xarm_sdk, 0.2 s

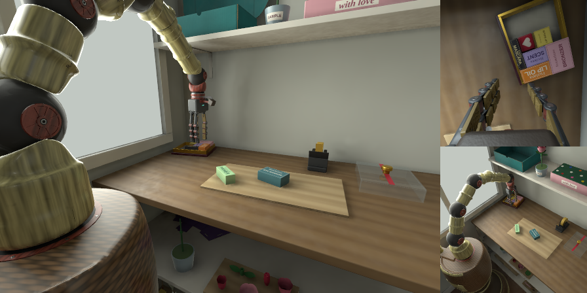R 697 -164 105, 1 1 -100, 88 -47 0, 59. Base. Camera -268 -357 330, 96 10 -27, 9 -100 -2
arm.set_servo_cartesian([696.7, -164.3, 104.8, 179.8, -0.5, 61.7])
arm.set_gripper_position(379)
base.move(0.0, 0.0, 0.0)

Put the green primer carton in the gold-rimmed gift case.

arm.set_servo_cartesian([646.4, -192.7, 105.4, 180.2, 0.1, 54.4])
base.move(0.1, 0.0, 0.0)
